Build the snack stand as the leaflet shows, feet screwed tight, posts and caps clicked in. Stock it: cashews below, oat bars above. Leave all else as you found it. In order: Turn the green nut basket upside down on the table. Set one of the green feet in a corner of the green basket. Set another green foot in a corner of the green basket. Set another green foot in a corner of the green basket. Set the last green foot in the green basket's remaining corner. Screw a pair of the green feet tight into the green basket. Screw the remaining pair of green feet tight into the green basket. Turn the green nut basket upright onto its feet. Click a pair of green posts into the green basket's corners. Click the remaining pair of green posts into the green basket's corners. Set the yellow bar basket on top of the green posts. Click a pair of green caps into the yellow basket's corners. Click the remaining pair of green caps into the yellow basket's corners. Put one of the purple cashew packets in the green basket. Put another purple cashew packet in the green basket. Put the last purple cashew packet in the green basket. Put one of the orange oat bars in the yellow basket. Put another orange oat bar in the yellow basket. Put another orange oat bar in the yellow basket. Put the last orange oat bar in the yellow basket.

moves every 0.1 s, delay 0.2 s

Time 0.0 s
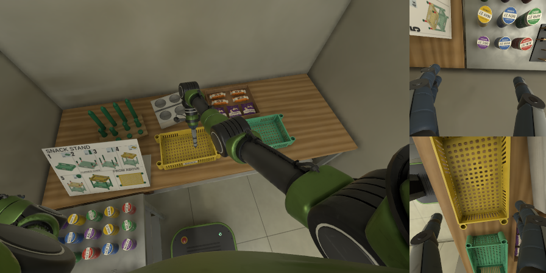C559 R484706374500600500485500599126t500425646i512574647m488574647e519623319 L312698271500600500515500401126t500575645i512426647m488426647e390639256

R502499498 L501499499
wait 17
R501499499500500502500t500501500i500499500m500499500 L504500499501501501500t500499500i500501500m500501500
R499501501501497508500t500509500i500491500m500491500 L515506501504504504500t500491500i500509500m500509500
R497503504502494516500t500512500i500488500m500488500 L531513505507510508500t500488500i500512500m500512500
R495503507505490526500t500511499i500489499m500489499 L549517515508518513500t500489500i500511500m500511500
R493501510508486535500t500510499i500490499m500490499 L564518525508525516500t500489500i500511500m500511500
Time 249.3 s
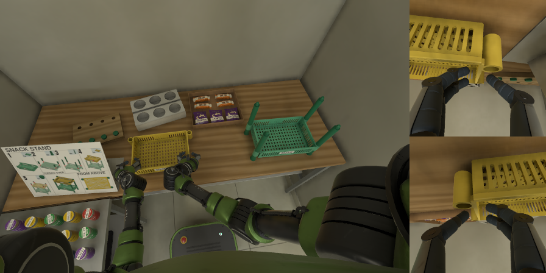C559 R477729354489567574401500485029t500476646i512522646m488522646e531656268 L404729343488567574401500484030t500524646i512477646m488477647e446659228

Rt500505500i500496500m500496500 Lt500495500i500505500m500506500
Rt500505500i500496500m500496500 L501502502t500495500i500505500m500505500
Rt500505500i500496500m500496500 Lt500495500i500505500m500506500
Rt500505500i500496500m500496500 Lt500495500i500505500m500506500
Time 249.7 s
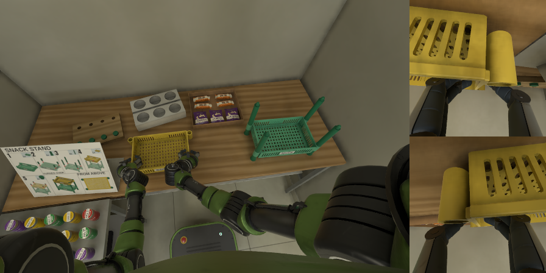C559 R477733358489567573401500485018t500483646i512517646m488517646e527654270 L403733347488567573401500484017t500517646i512483647m488484647e445660232

Rt500505500i500496500m500496500 Lt500495500i500505500m500506500
Rt500505500i500496500m500496500 Lt500495500i500505500m500506500
Rt500505500i500495500m500496500 Lt500495500i500505500m500506500
Rt500505500i500495500m500496500 Lt500497500i500505500m500502500
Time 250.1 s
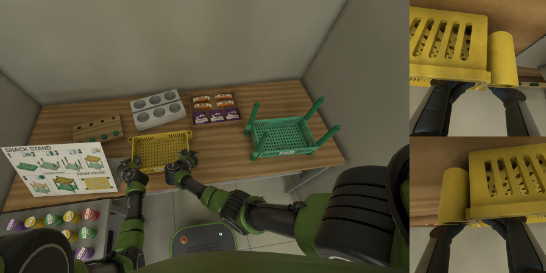C559 R476733359489567573401500485007t500489646i512513646m488513646e527654271 L403733347488567574401500484004t500511646i512489647m488491647e444660233

Rt500500499i500495500m500496500 Lt500493497i500505498m500507497
Rt500499499i500499500m500495500 Lt500478487i500515492m500518490
Rt500509496i500494498m500495498 Lt500466476i500525485m500528483
R501493499t500525487i500484492m500485492 L500493500t500464472i500528482m500531480
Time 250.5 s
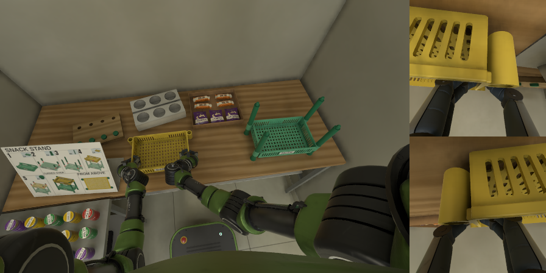C559 R476733359489567573401500485001t500490646i512509647m488509647e527654271 L403733347488567573401500484000t500508645i512493646m488494647e444660232

R501481499t500536476i500474485m500475485 L501481500t500465474
R501465499t500536472i500471481m500472482 L502464501
R502448499500501500500t500535473 L503448502500501500500
R504437498500502500500i500471482 L505437503500502500500i500527483
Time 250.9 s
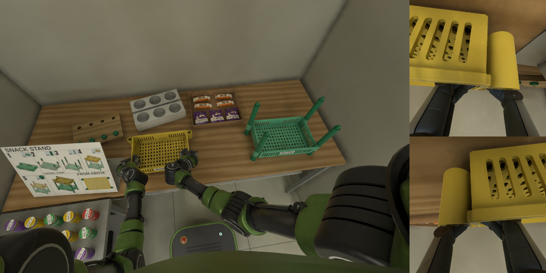C559 R477729358489567573401500485000t500494644i512508646m488508646e529655269 L403729347488567573401500484000t500507644i512494645m488494646e445660230

R505430498500503500500t500534474 L506430504500503500500
R505428499501503500500 L506428505500503500500
R505427499501503500500 L506427505500503500500
R506428499501503500500 L507428506501503500500
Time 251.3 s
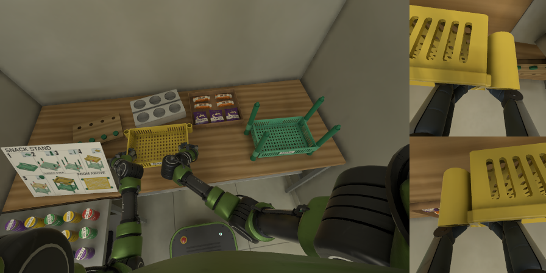C559 R478709358490568573401500487000t500494644i512507646m488508646e535657265 L404708349490567573401500487000t500507644i512494645m488494646e446659227

R509430498501503500500 L509430506501503500500
R509443497 L509443504
R507463498 L507463502
L505482500500501500500
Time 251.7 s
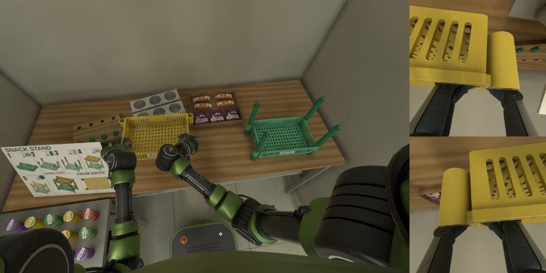C559 R480687358492567574400500490000t500494644i512507646m488508646e536657264 L406687351493567574401500490000t500507644i512494645m488494646e445659227

hold
R500497499
hold
R501496498500501500500 L502496499
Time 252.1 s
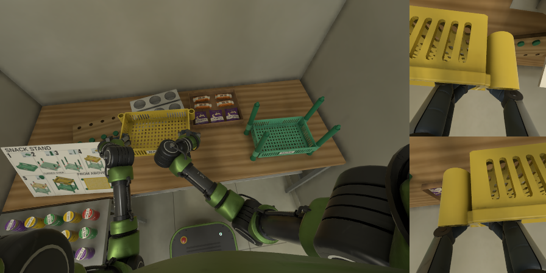C559 R481683358493567574400500491000t500494644i512507646m488508646e536657264 L407682351493567574400500491000t500507644i512494645m488494646e445659228

R507482498 L508482500
R515467497500502500500 L516467502500501500500
R524457497500502500500 L525457503500502500500
R531456496500503500500 L532456503500503500500
R539459496500503500500 L539459503500503500500
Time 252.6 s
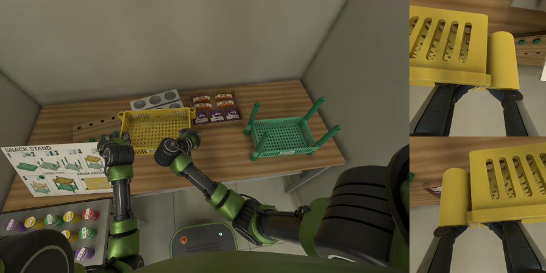C559 R484677358494567574400500492000t500494644i512507646m488508646e538658264 L410677352494567574400500491000t500507644i512494645m488494646e445659229

R545464495501503500500 L545464503501503500500
R552471494501503500500 L552471502501503500500
R557477494501503500500 L558477502500503500500
R564483493500504500500 L565483501500503500500
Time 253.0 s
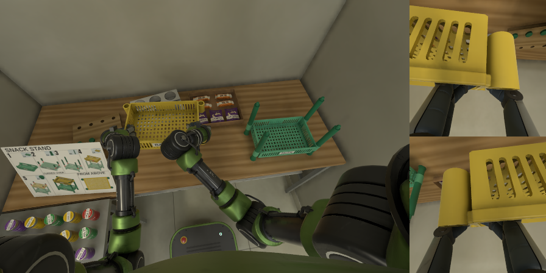C559 R496664357496567574400499495000t500494644i512507646m488508646e542659261 L421664353496567574400500494000t500507644i512494645m488494646e444660233

R570488492 L570488500500503500500
R574492492500504499500t500534475i500471482m500471482 L575492500500503500500
R576495492 L577495500500503500500t500466475m500531480
R577496492501504499500 L578496500500503500500
